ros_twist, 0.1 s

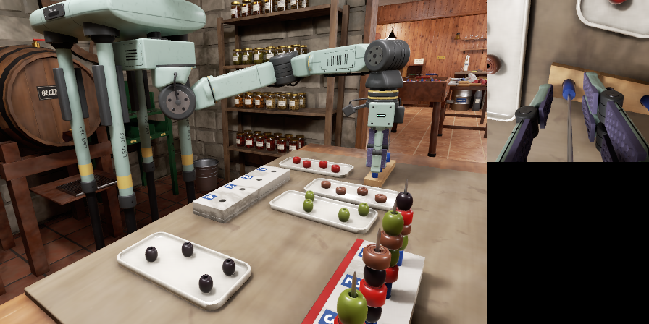R 799 96 65, 0 0 -100, -21 98 0, 32. Base. Camera 942 -661 291, -55 78 -29, 82 57 -3

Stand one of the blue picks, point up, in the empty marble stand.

twist: {linear: {x: 0.000, y: 0.000, z: 0.000}, angular: {x: 0.00, y: 0.00, z: 0.00}}
gripper: {position: 0.010}
cmd_vel: {linear: {x: 0.000, y: 0.000}, angular: {z: 0.00}}
